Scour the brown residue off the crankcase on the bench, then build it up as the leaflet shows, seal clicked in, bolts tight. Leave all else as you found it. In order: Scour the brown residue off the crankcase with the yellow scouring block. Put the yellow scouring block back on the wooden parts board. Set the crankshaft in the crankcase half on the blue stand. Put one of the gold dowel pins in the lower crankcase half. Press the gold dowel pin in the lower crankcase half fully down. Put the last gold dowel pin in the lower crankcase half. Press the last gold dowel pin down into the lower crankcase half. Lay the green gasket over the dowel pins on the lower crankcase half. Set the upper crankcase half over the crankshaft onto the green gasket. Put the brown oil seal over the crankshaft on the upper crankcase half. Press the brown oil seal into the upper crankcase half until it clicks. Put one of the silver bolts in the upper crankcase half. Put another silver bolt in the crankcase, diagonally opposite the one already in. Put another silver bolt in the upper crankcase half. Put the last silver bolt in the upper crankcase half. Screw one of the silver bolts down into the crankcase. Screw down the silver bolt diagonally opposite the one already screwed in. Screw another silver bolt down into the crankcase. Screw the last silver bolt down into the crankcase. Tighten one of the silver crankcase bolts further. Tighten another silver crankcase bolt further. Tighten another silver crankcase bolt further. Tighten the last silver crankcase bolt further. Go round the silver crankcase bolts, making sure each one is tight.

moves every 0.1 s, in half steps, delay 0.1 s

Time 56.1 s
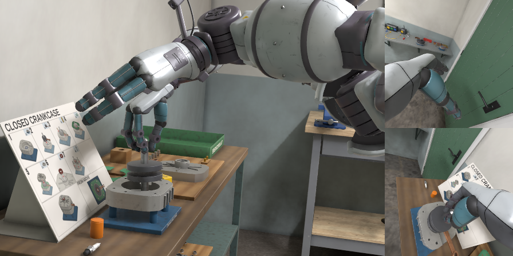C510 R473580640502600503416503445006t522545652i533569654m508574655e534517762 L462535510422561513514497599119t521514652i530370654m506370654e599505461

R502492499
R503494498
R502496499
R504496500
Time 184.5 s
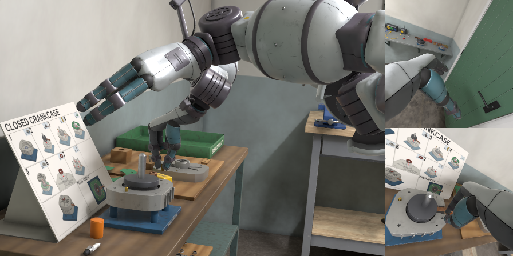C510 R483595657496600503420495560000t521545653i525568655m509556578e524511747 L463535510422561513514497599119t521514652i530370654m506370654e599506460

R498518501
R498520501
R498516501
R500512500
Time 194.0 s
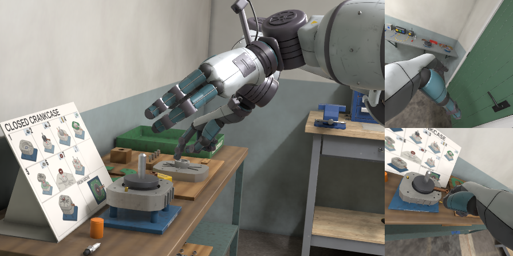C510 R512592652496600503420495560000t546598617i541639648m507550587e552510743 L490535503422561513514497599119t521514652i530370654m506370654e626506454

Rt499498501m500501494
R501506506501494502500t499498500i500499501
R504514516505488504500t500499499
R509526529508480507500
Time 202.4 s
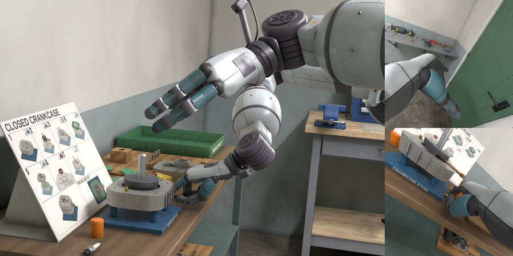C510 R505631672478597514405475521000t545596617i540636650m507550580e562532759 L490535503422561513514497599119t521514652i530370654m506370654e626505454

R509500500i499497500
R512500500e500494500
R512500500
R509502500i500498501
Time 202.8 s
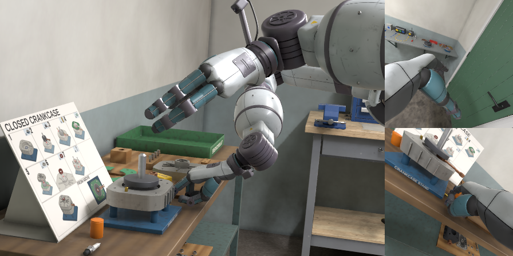C510 R507631672478597514405475521000t545596617i540636650m507550580e563532759 L490535503422561513514497599119t521514652i530370654m506370654e626505454

R509502500i500497501
R509502500i500497501e507512508
R510500501i500498501e513524511
R510502501e514528513
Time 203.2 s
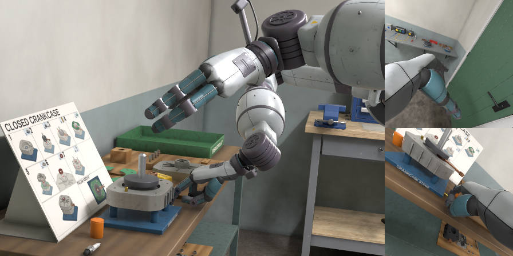C510 R509631672478597514405475521000t545596617i540634650m507550580e563532760 L490535503422561513514497599119t521514652i530370654m506370654e626505454

R510502501i500498501e512520514
R509502500i500499501
R497500499
hold
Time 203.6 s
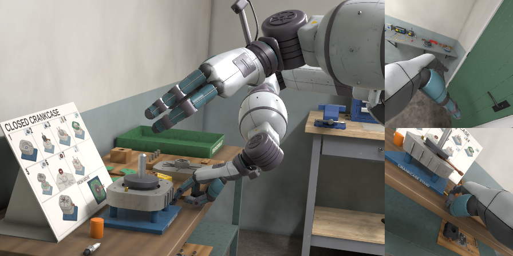C510 R511632672478597514405475521000t545596617i540636650m507550580e565537762 L490535503422561513514497599119t521514652i530370654m506370654e626505454

hold
R500502500
hold
Ri501500500
R500500500
R498494501
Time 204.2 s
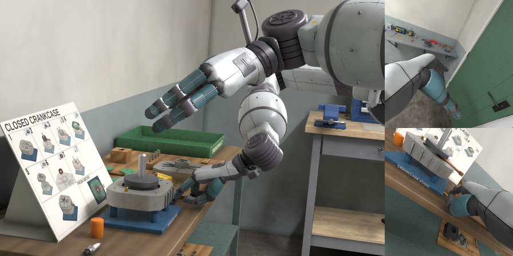C510 R510631672478596514405475521000t545596617i540635650m507550580e565537762 L490535503422561513514497599119t521514652i530370654m506370654e626505454

R499488503499498498500i500500499
R499486498
R502486495i500501499e496482497
R502492487i500501500e487486489
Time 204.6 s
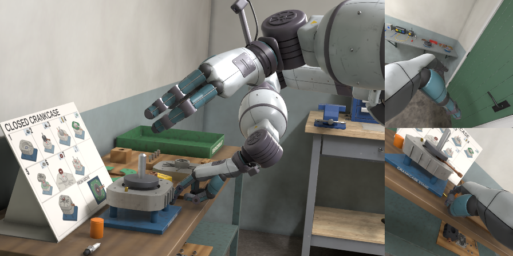C510 R510629672478597513405476520000t545596617i540635649m507550580e566535763 L490535503422561513514497599119t521514652i530370654m506370654e626505454

R503496485e487494489
R502500483e487502489
R500498484e487502489
R501498490e492502493
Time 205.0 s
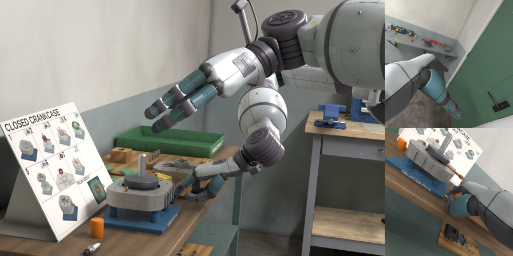C510 R511628669478597513405476520000t545596617i540636650m507550580e564534760 L490535503422561513514497599119t521514652i530370654m506370654e626505454

Re497500499
hold
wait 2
R500502500
R500504500
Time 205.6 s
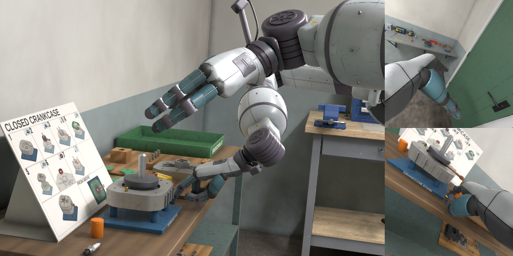C510 R511628668478597513405476520000t545596617i540636650m507550580e563534759 L490535503422561513514497599119t521514652i530370654m506370654e626505454

R500506500
R500506500
R500506500
R500504500
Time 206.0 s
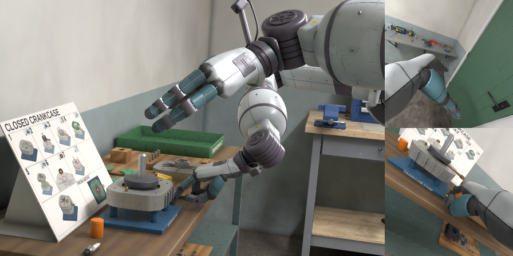C510 R511629668478597513405476520000t545596617i540636650m507550580e563535759 L490535503422561513514497599119t521514652i530370654m506370654e626505454

R500506500
R500506500
R500500500
hold
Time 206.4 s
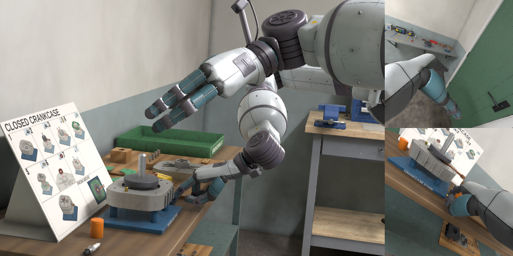C510 R511630668478597513405475520000t545596617i540637649m507550580e562536759 L490535503422561513514497599119t521514652i530370654m506370654e626505454

hold
hold
hold
Ri500498501
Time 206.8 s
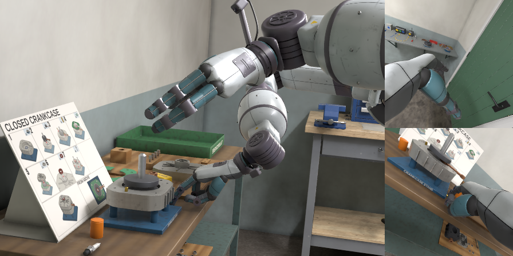C510 R511630668478597513405476520000t545596617i540637649m507550580e563536759 L490535503422561513514497599119t521514652i530370654m506370654e626505454

hold
hold
hold
hold
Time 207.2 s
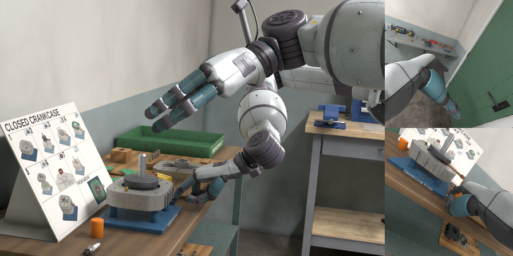C510 R511629668478597513405476520000t545596617i540636650m507550580e563536759 L490535503422561513514497599119t521514652i530370654m506370654e626505454

hold
R502502503
R501502506
R502500508
R503500510
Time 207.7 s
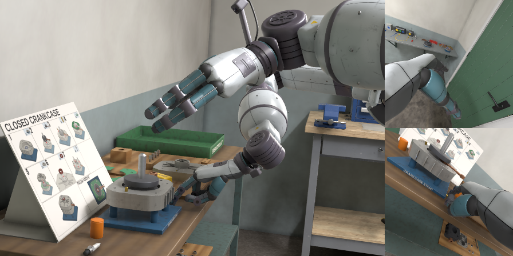C510 R511630668478597513405476520000t545596617i540636650m507550580e563536760 L490535503422561513514497599119t521514652i530370654m506370654e626505454

R505502509
R504502507
R503502505i499499500
R503500505
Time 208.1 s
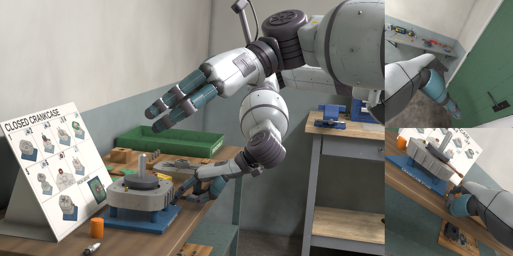C510 R512630670478597513405476520000t545596617i540636650m507550580e565536761 L490535503422561513514497599119t521514652i530370654m506370654e626505454

hold
hold
hold
hold
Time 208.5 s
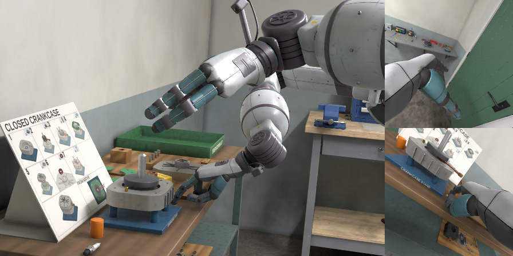C510 R513629671478597513405476520000t545596617i540636649m507550580e565536762 L490535503422561513514497599119t521514652i530370654m506370654e626505454

hold
hold
Ri501499501
hold
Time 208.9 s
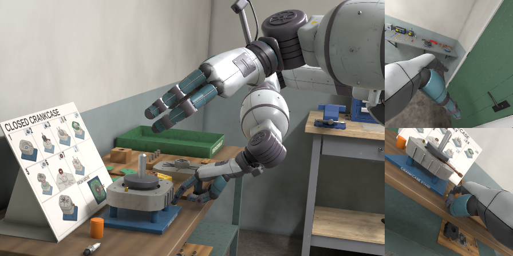C510 R513629671478597513405476520000t545596617i539636649m507550580e565536762 L490535503422561513514497599119t521514652i530370654m506370654e626505454

hold
hold
Ri500499500
hold
